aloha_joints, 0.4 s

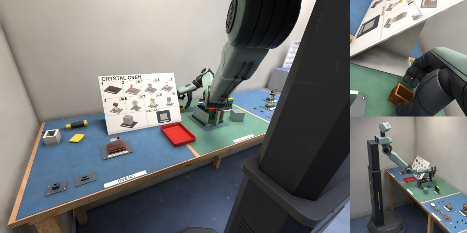R joints 31 40 61 45 -101 -86, 669 -183 43, 5 11 -99, 44 89 12, 45, tips 20 23 149, 31 88 150, 8 87 150, -13 48 80. Torso joints 657. Base. Camera -196 345 483, 77 -43 -46, -46 -89 6
[0.544, 0.692, 1.062, 0.783, -1.762, -1.505, 0.39, 0.020, 0.023, 0.149, 0.031, 0.088, 0.150, 0.008, 0.087, 0.150, -0.013, 0.048, 0.080, 0.657, 0.000, 0.000, 0.000]

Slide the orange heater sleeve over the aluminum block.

[0.543, 0.689, 1.032, 0.778, -1.737, -1.527, 0.25, 0.020, 0.030, 0.149, 0.031, 0.078, 0.150, 0.008, 0.077, 0.150, -0.013, 0.048, 0.081, 0.657, 0.000, 0.000, 0.000]
